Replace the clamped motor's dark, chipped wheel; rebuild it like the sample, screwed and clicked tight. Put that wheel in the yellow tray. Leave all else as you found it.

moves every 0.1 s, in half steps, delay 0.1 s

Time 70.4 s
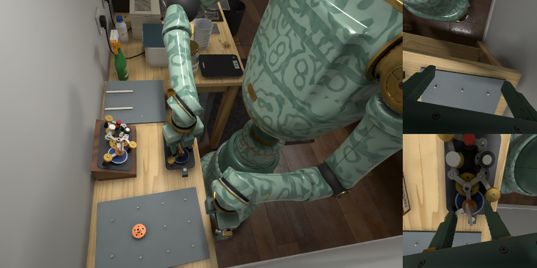C557 R501663343500600500592500540046e496582410 L529663291500600500514500401110e598625306

R500498500500404500460
R500500500500380502487
R502500500500376502500
R502500500502376502500
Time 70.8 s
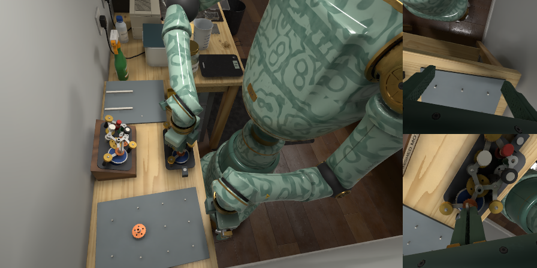C557 R501663343500600500548500588003e496582410 L529663291500600500514500401110e598625306

R502500500502374502500
R502500502500374502500
R502500502499376504500
R502498502499376504500
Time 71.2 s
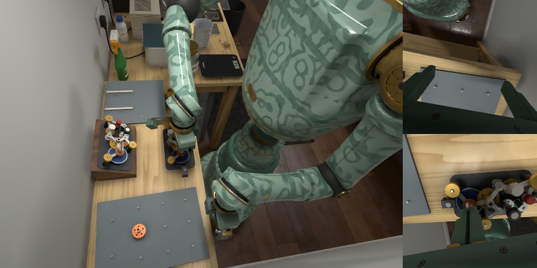C557 R501663343501600500460500592003e496582410 L529663291500600500514500401110e598625306

R502498502500376502500
R502498502500374502500
R502498502500374502500
R502498502500374502500
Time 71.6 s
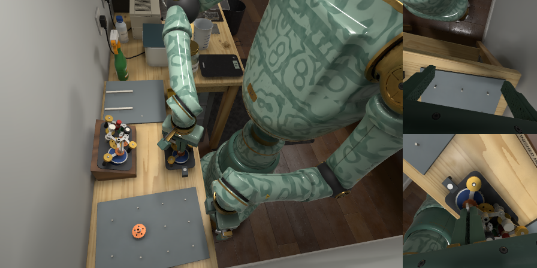C557 R501663342500600501407500537003e496583410 L529663291500600500514500401110e598625306

R502498502500384502500
R502498502500426500500
R502498502500470500500
hold
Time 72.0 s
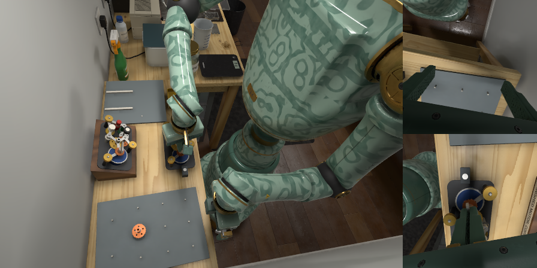C557 R501663342500600500408500461003e496583410 L529663291500600500514500401110e598625306

hold
R502498500500500500500
hold
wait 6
R500500500500500500540
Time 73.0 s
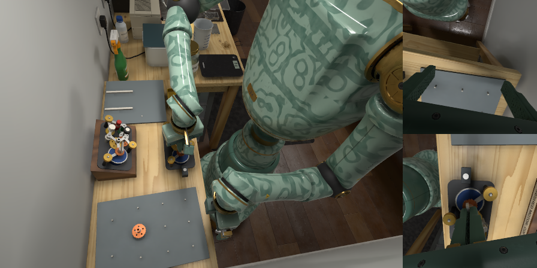C557 R501663342500600500408500460003e496583410 L529663291500600500514500401110e598625306

R500500500500502500540
R500498502500512500529
R500498502498552500500
R500500502498596500500
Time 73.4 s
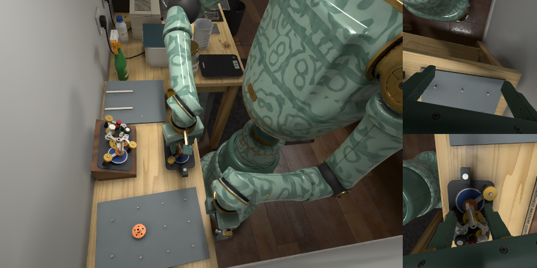C557 R501663343500600500406500467047e496583410 L529663291500600500514500401110e598625306

R502500500500618500500
R502498500500622500500
R500498500500624500500
R500500500498624498500
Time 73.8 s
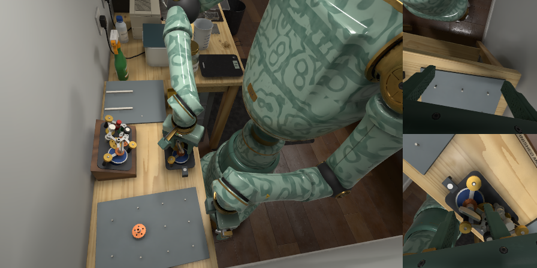C557 R501663343500600500407500538047e496583410 L529663291500600500514500401110e598625306

R500500500498624498500
R500500500500624498500e498494498
R500498500500624500500
R502498500500622500500
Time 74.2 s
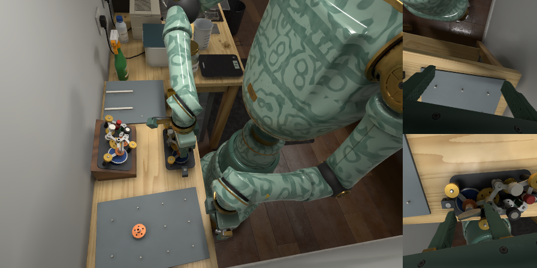C557 R501663343500600500483500598047e496583411 L529663291500600500514500401110e598625306

R502500500500624498500
R502500500498624498500
R500500500498624500500
R500500502500616500500
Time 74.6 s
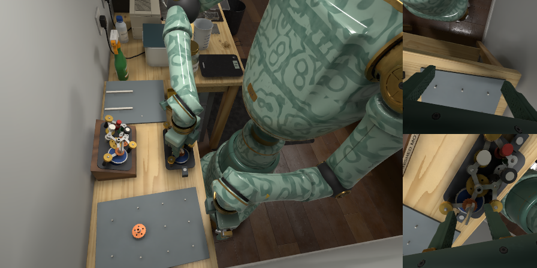C557 R501663343500600500566500575047e496583410 L529663291500600500514500401110e598625306

R500498500500576498500
R500498500500522498460
R500500500500456500460
R502500500500406502460
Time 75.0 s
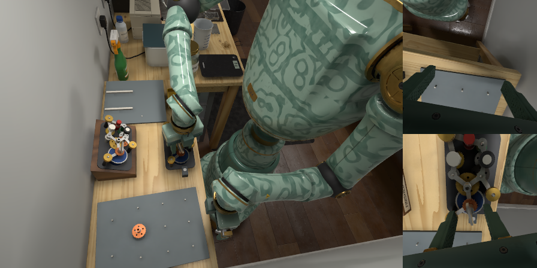C557 R501663343500600500591500541045e496583410 L529663291500600500514500401110e598625306

R502498500500380502487
R502498500502374502500
R502498500502374502500
R502498500500376502500
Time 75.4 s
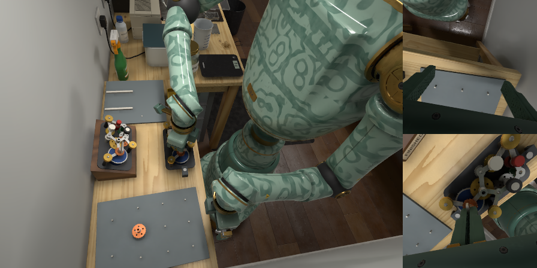C557 R501663343500600500537500593003e496583411 L529663291500600500514500401110e598625306

R502498500500376502500
R502498500500376502500
R502498502499376504500
R502498502499374504500
